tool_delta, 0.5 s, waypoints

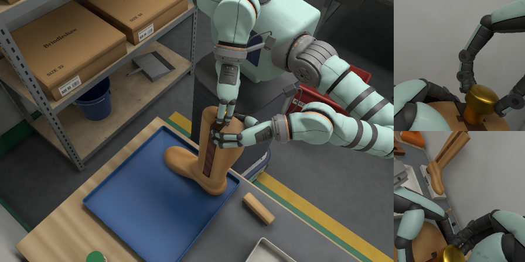R 92 536 404, 0 100 0, -17 0 -99, 26, tips 11 21 104, 18 60 105, 4 60 105. L 94 585 400, -71 40 58, 63 -1 78, 50, tips 12 -9 105, 18 -70 105, 3 -71 105. Camera 934, 5 84 55, 100 -6 0

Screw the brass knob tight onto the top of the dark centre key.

R498500500500500449505t500497500i500503500m500503500 L500499502500500500486t502462489i500525495m500516496
